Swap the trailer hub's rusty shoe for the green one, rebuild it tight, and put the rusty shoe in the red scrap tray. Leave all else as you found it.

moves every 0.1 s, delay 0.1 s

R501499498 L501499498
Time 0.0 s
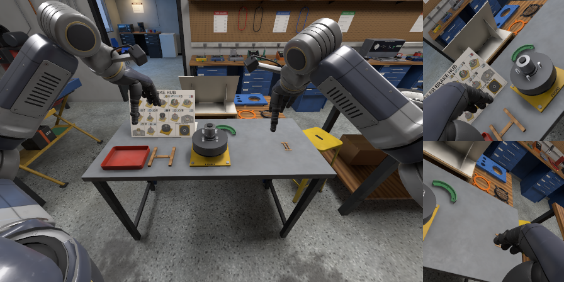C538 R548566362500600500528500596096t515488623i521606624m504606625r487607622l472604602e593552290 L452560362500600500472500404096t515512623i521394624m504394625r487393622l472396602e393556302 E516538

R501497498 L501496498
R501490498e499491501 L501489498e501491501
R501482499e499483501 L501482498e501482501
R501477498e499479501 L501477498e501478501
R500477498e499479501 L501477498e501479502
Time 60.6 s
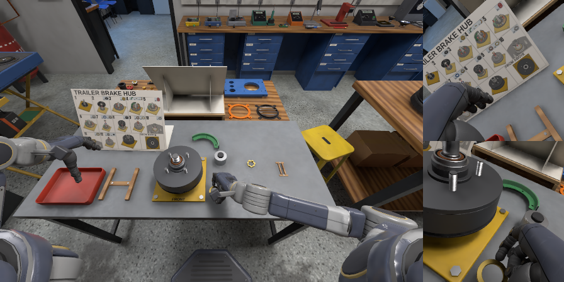C549 R505662315463593494483500599022t517521607i517572608m506544568r490542560l478541555e605611268 L402612323500600500500500400096t515512623i521394624m504394625r487393622l472396602e388608236 E500550

R507529496
R502517498t500501499i500498499
R501508499i500499500
Rt500499500i500501500
Rt500497500i500502500
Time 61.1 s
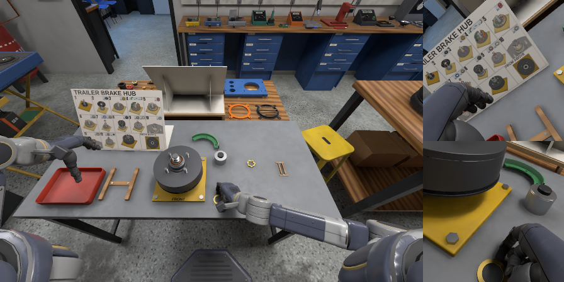C549 R507673314463593494483500599022t517521606i517572608m506544568r490542560l478541555e605613265 L402612323500600500500500400096t515512623i521394624m504394625r487393622l472396602e388608236 E500550

Rt499496501i500504500
Rt498495501i499505500
Rt498496501
Rt498496501
R501499499t498495501
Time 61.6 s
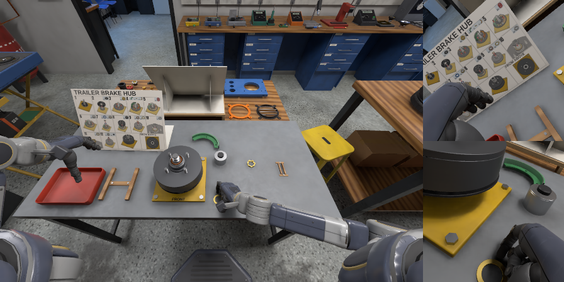C549 R507673314463593494483500599028t517518607i516577607m506544568r490542560l478541555e605613265 L402612323500600500500500400096t515512623i521394624m504394625r487393622l472396602e388608236 E500550

R501489499
R500477499
R500472499t500501499m500500502r500500502l500500501
R500473499t501502499m500499504r500498503l501499503
R501484499t501502499m500500505r500498503l501498503
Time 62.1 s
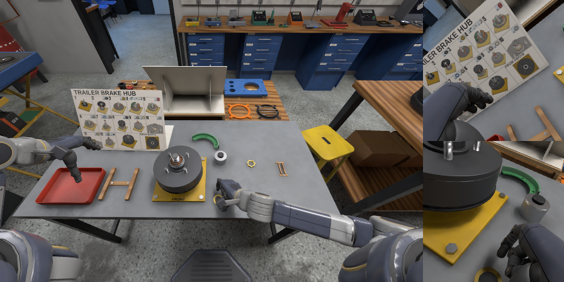C549 R507665314463593494483500599032t515514608i516577608m506544568r490542560l478541555e606611267 L402612323500600500500500400096t515512623i521394624m504394625r487393622l472396602e388608236 E500550

R501495499t501501500r500499503l501499503
R500499499t500501500m500500502l500500502
Rr500500502
hold
Rt501498504i500503506m500500505r500500502
Rt502491512i500512514m499503521r500498512l501498505
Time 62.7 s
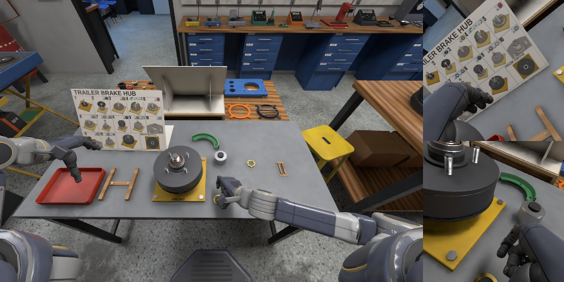C549 R507661314463593494483500599030t516516608i516578609m506543575r490540566l479539559e606609268 L402612323500600500500500400096t515512623i521394624m504394625r487393622l472396602e388608236 E500550

Rt501482516i502522516m498525542r498512541l501500525
Rt497476511i504523509m498548543r496546553l497523546
Rt499482504i505513502m499557527r496564539l491558538
Rt499490499i504505499m500533508r499553513l493559517
Ri502501500m500518500r501522500l496540496
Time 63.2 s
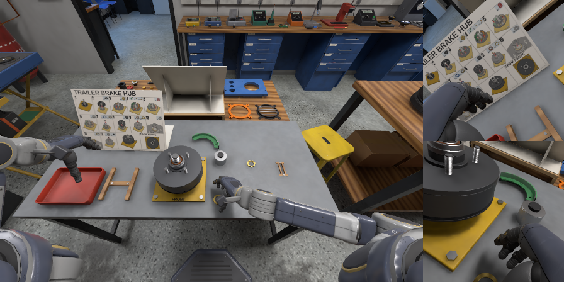C549 R507661314463593494483500599096t516489624i521605624m504599626r486598623l472588609e606609268 L402612323500600500500500400096t515512623i521394624m504394625r487393622l472396602e388608236 E500550

Rr501509499l500515494
Rm500505500l500506497
hold
hold
hold
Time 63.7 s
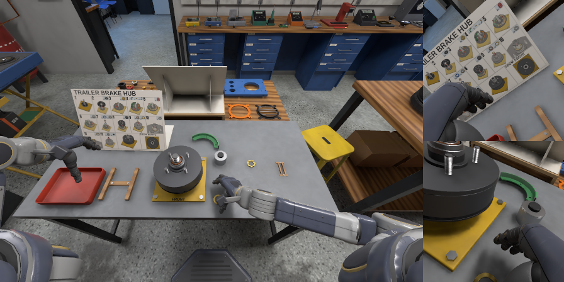C549 R507661314463593494483500599096t515488623i521606624m504606625r487606622l472603603e606609268 L402612323500600500500500400096t515512623i521394624m504394625r487393622l472396602e388608236 E500550

R501489501499502501500t500512501i500494501m500493500r500494500l501494503 L502501500498497498500t500494501i500506501m500507500r500507500l500505503
R501478503497504501500t500517501i500488501m500488500r500488500l501491505 L505503502496494496500t500489501i500512501m500512500r500512500l500509505
R500476505493507503500t500516501i500487501m500488500l500490505e497496511 L507505504494491494500t500488501i500514501m500512500r500512500l500509504
R499478507490511505500t500512500i500488500m500488500r500489500l500489503 L508506506492488492500t500487500i500511500m500512500r500512500l501510504
R499482508489513505500i500489500m500488500r500489500l500491502 L509507506491487491500t500488500i500510500m500512500r500512500l501508503
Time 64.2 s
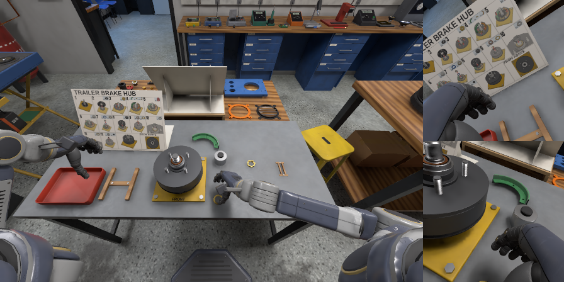C549 R507652316459591490492507599073t515505624i521592626m504594625r487595622l472593608e606609270 L404614324508599493510492401078t515500624i521408626m504406625r488406622l472405607e387607240 E500550

R500486508488512505500t500505500i500499500m500499500r500493500l500498501 L509507506491487491500t500489500i500505500m500503500r500506500
R500489508488512505500t500501500i500499500m500498500r500499500l499502499 L510507505492487491500t500497500m500502500l500505501
R500490508488513505500t500502500i500499500m500499500r500497500l499502499 L510507505492487491500t500491500i500504500m500503500r500502500
R500491508489513505500t500506500i500495500m500496500l500500499 L509508505491487491500t501477497i500512499m500509499
R500493508489512505500t499500500i500501500m500499500l500502499e492503507 L509508505491487491500t500497500i500502500m500501500e500498514
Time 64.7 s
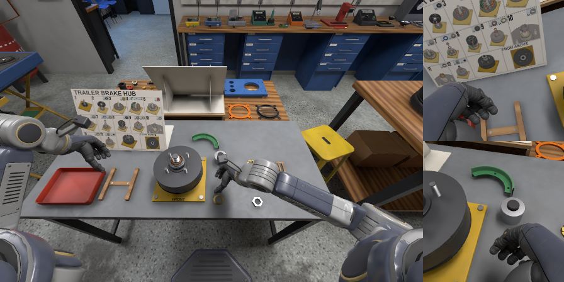C549 R506644321446582481517532593058t515512624i521585626m504586625r487585622l473583611e600613274 L410619327531593479533469411047t515481624i521420625m504417625r488416622l473414610e387606251 E500550

R500495508489512505500i500499500m500498500l500502499e492502508 L510508505492487492500t500509500i500497500m500499500e498495511
R500495508489513505500t500496500l499504499 L510507505492487492500e495491508
R500495507488513505500t500498500l499504499 L509507505491487491500e497494509
R500495507488512505500i500499500 L509508504491487491500e497494508
R499495508489512505500l499503499 L509508504492487491500e496492506
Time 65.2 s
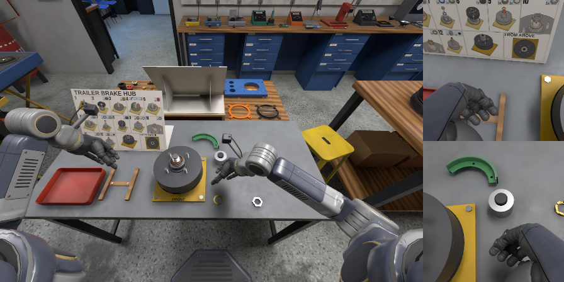C549 R505642325434572479532552579058t515511624i521584626m504584625r487584622l473583611e596614277 L416623330550583475546450427058t515489624i521417625m504416625r488416622l473414610e385604255 E500550

R500495508489513505500 L509508505492487491500e499497507
R500496507489513505500 L509508504492487491500
R500496507489512505500 L510508504491487492500
R500495507489512505500 L510508504491487492500e500497507
R499496507488512505500 L510508504492487491500e498495504
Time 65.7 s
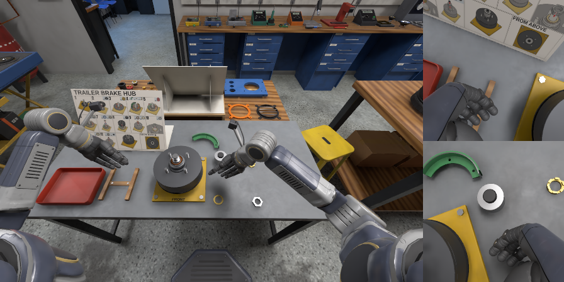C549 R504639330423561481543571556058t515510624i521584626m504584625r487584622l473583611e592616280 L422628333569569477552431450058t515489624i521417625m504416625r488416622l473414610e386603259 E500550

R498497507488513506500 L509508503492487491500e502501504
R498498507489513505500 L511509504491487491500
R497499507489512505500 L513511504491487491500
R495501507489512505500 L514514503492487491500
R491505506489512505500 L519519503492488492500
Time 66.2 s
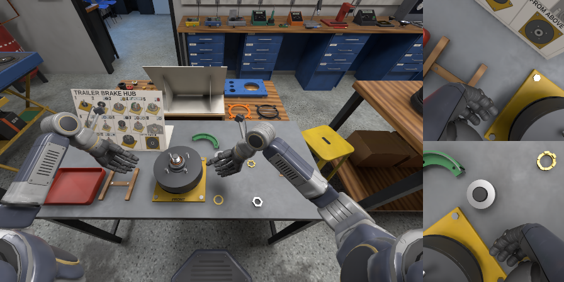C550 R502638335413549489545585527058t515510624i521584626m504584625r487584622l473583611e588617282 L428633336585552486548415476058t515489624i521417625m504416625r488416622l473414610e388605261 E500550

R487510506490512505500 L523523503492489493500
R485514504493508503500 L522523501495493495500
R485516501497503501500e492502503 L519519499499497498500
R491511499e496501502 L511511499500499500500
Re499501501
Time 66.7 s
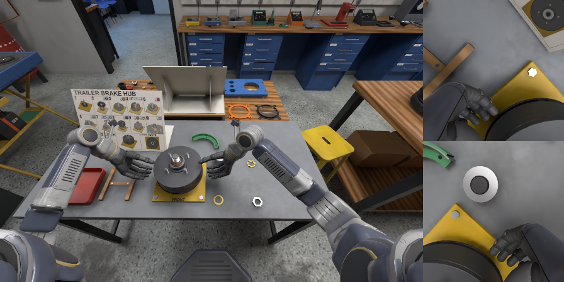C550 R495644338410543496542590509058t515510624i521584626m504584625r487584622l473583611e582619284 L439644338591542494541409490058t515489624i521417625m504416625r488416622l473414610e395614261 E500550

hold
hold
R500499499
hold
R498499499500500501500 L504499499
R492499500500501501500 L509500500
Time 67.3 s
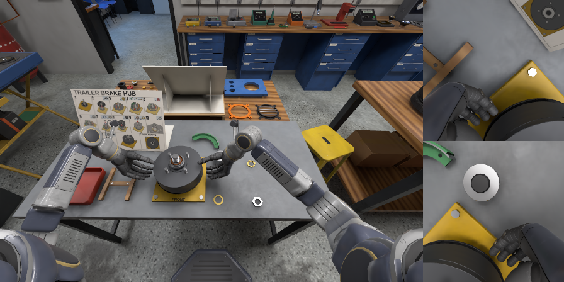C550 R494644338410543496542590509058t515510624i521584626m504584625r487584622l473583611e582619284 L439644338590542494542410491058t515489624i521417625m504416625r488416622l473414610e395614261 E500550

R489500499 L511500500e501499503
R490500499 L511500499e500499502
R492501499500500501500 L509501499
R495502499500500502500 L507502499500500498500
R494503499 L507503499
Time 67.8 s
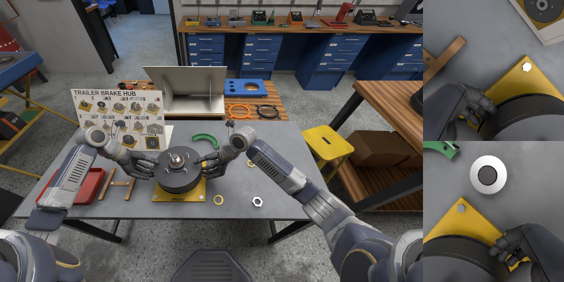C549 R490645338409542497542590509058t515510624i521584626m504584625r487584622l473583611e579619286 L443645338590543494542410491058t515489624i521417625m504416625r488416622l473414610e396614262 E500550

R493505499 L508505499
R492506499500499503500 L509507499m500500501
R490506498500499504500m501500502 L510506499500501497500
R489504498500500505500 L511504499500501495500
R486502497500500506500m501501502 L514502499500501493500
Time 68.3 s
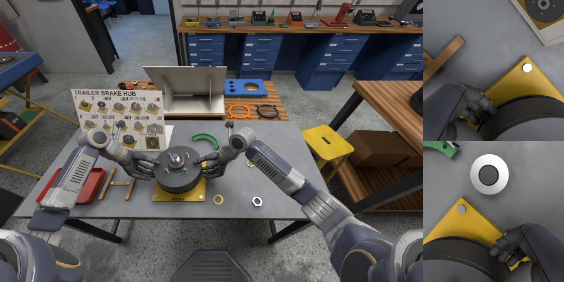C549 R489646339409541497541591508057t515510624i521582625m503582624r487584622l473583611e579620286 L443647339590542495542410491057t515490624i521418625m504418625r488416622l473414610e396615262 E500550

R484500497500499507500 L517501499499501492500i501499501m501499502
R481499498500498509500 L519500499499501491500
R481499497500499509500t500505500i500495500m501496501r500495500l499500498 L520500499500502492500t500494500i501506500m501505501r500505500l500504500
R481500497l499496498 Li501506500
Rt500505500i501494500m501490501r500495500 Lm501510500r500505500
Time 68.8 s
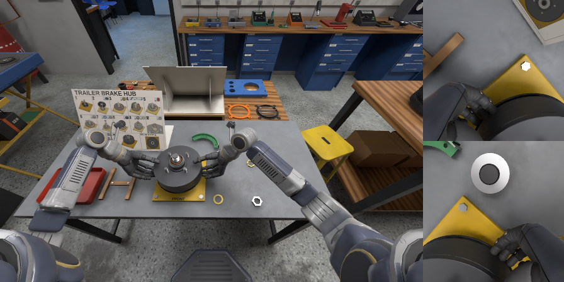C549 R489646340407538498538592507058t515513624i520585625m503585624r487581622l473582611e578621285 L443646339592538496538408492058t515487624i520414625m503414624r488419622l473417610e397616263 E500550

Rt500504500i501494501r500496500 Lt500496500m501510501r500504500l500503500
R481500496t500503500l500499500
Rm502500502 Lm501500501l500503500
hold
Rt500501500
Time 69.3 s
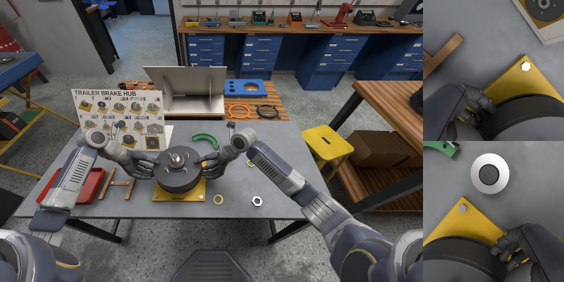C549 R489646340408538498538592507052t515518624i520585625m502585624r487577622l472578609e578621285 L444646339592539496538408492053t515482624i520414624m503415624r488424622l473421610e397616263 E500550

Rt500499500i501499500m502501501r500503499l500503500 Li501502501m501500501
Rt500509498i501493500m502497501l500504500 Lt500491499i500507501m501503501r500497500l500496500
Rt502524495i501485500m502493501r500502500l500503500 Lt501476495i500516500m501507501
Rt504537487i500476498m502488500 Lt503463487i500525498m501512500r500498500l500498500
Rt504533487i500474497m502486500r500498500l500499500 Lt504467486i500527497m501514499r500501500l500502499
Ri500473497m502485500l500498500 Lt503474489i500525497r500502500
R481499497t503531487r500497500l500497500 L519500498t502479493i500522499m501513500r500502500l500502500
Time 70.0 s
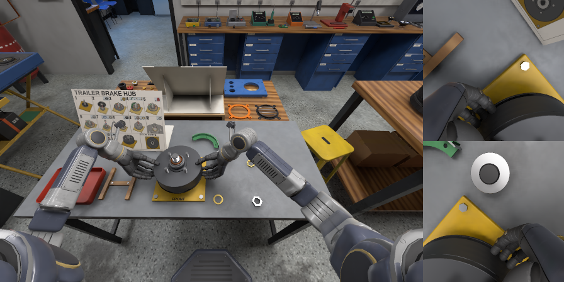C549 R489645340408538498538592507041t516530622i520585624m502586623r487579622l472581609e578621285 L444645340592539496538408492041t516470622i520414624m503413624r488421622l473419609e397616263 E500550

R481496497i500472496m502484499 L519497498t502480493
R482493496500498508500t503528489i500474497r500498500l500498500 L519494498500502492500t502479492i501523498r500502500l500502500
R482489496501498509500t503523491i500475498m502484500r500497500 L518491498500502491500
R483486496501498510500t503520492i500476498m502484499e498501499 L518488498501502491500t502482493
R484484495501499511500t502516494i501475498m502483499e499500499 L518485498501502491500i500527498m502518498
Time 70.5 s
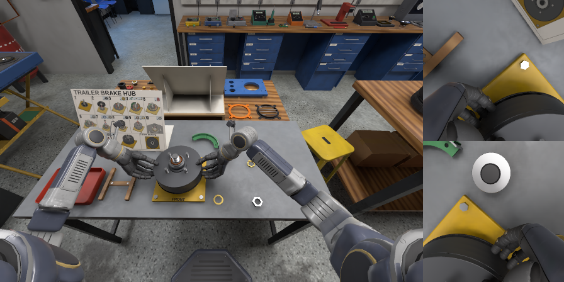C550 R489644339407538497537592507039t516536621i520589625m502591625r487580622l472578609e579620285 L444643338593537496537407493039t516463621i520410625m502409625r487421622l473423609e397615261 E500550

R484481494t502518492i500470497m502479498 L518482497501502491500t502485494
R485477494t503521490i500465496m502476497 L518479496i500531497
R485473494t503520489i500463495m501474496 L518477495t502487494i500533497m501523497
R486472494 L519476495t502487494m501524497
R486477494t503519490 L519480496t502486493i500534497
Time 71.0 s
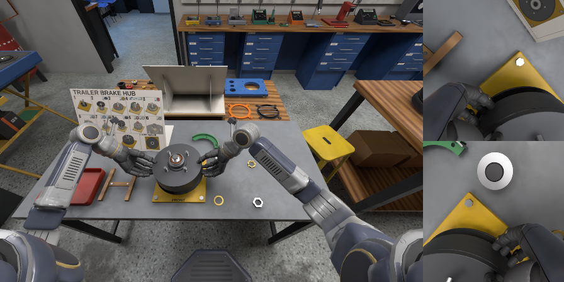C550 R489639338407536497536593507037t516542619i521593625m503595626r487583622l472578609e580618285 L444638337593535495535407493037t516458619i520407625m503405626r487419622l472423609e396614261 E500550

Lt502485493i500535497
R485488494 L518491496t502484492i500535496m501525497
Lt502483492i500536496
Lt502483491i500537496
R486485493 L519489495t503482490e502501503
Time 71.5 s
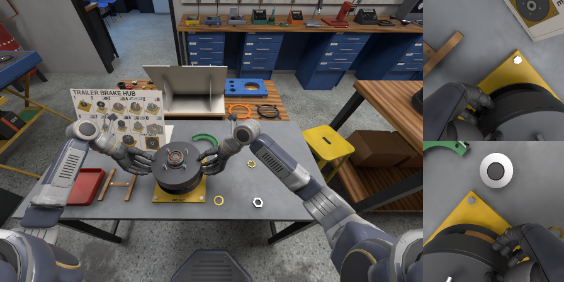C550 R489636338407536496535593507037t516543619i520594625m503595626r487583622l472578609e580617286 L444635337593535495535407493037t516458619i520406625m503405626r487419622l472423609e396613262 E500550

R486478493501499508500 L519483495501502492500t503481490i500538495m501526496e500499505
R486473493501499507500 L519477495500502491500e501498506
R486470493 L519475495e501498507
R486467493500500507500 L519471495
R486463494 L519465496
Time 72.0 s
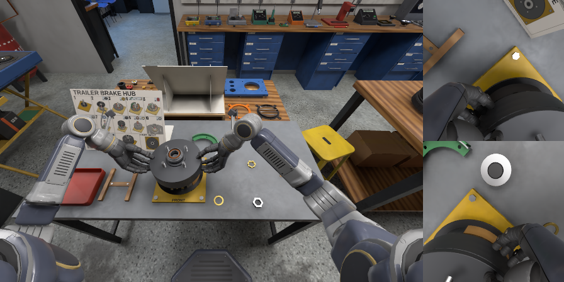C550 R489629337407537496537593506037t517543619i520594625m503595626r487583622l472578609e581615289 L444630337594534495534406494037t517457619i520406625m503405626r487418622l472423609e394611263 E500550

R486458494 L518460496e494487511
R486455494 L518458496t502482490e489480510
R489453493 L521456495e488476511
R495451493 L527453495e489474513
R507459493 L539460494e497483517
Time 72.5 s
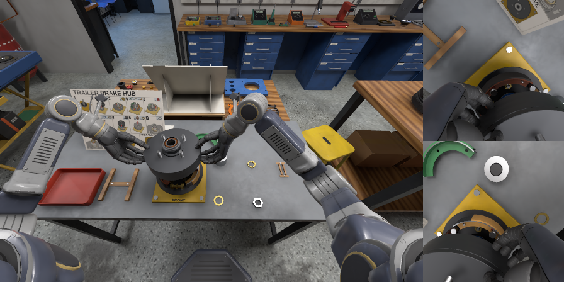C550 R489612337407538496537593505037t517543619i520594625m503595626r487583622l472578609e581606297 L445613337594534494533406494037t517457619i520406625m503405626r487418622l472423609e387600267 E500550

R521475493502499509500 L553476494e506498518
R531488492 L562489494501501492500e513507520
R533493492 L565493493e515509520
R531495492 L563495493
R529497491e521507476 L561497492
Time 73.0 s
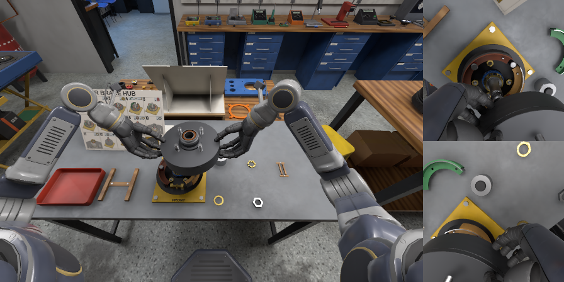C550 R510604336407537496537593505037t517543619i520594625m503596625r487583622l472578609e592606289 L466605336594534494533406494037t517456619i520406625m503404626r487418622l472423609e389595277 E500550

R527500491e526501474 L559500492
R527502492e526498472 L559502492e526515521
R527505492e518503472 L559504492
R527508492e514505472 L559506492
R525510492e513503472 L558509492
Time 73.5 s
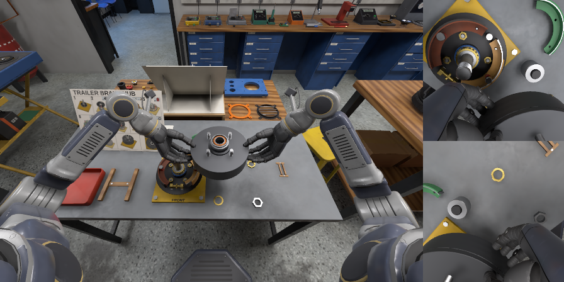C550 R532609334407537496536593505037t517543619i520594625m503596625r487583622l472578609e604605277 L487610335594533494533406494036t516456619i520406625m503404626r487418622l472423609e397599286 E500550

R524511493e508506475 L556510493
R522512492e501511478 L554510492
R521513492e503506479 L554511492
R520515493e506500480 L552513492
R517519493e502504483 L549516492
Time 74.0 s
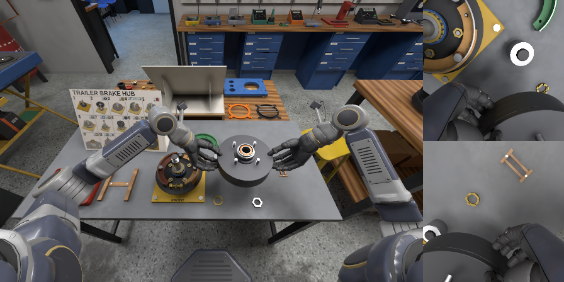C550 R554620332407536497536593505037t517544619i520595625m503596625r487583622l472578609e610606261 L509621333594533493533406494036t516456619i520406625m503404626r487418621l472423609e408602294 E500550

R512523494 L544520493
R505528495 L537525494
R496530495 L529527494
R489528495 L522526494e513515493
R484523496 L517520495
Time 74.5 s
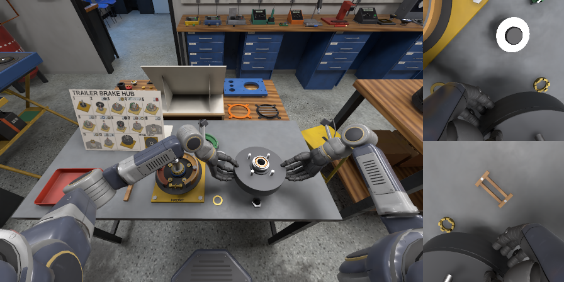C550 R569638331407536497536593505037t517544619i520595625m503596625r487583622l472578609e609609253 L524640332594533493533406494036t516456619i520406625m503404626r487418622l472423609e418609295 E500550

R481516496 L514512495
R481507496 L514503495
L514494495
hold
hold
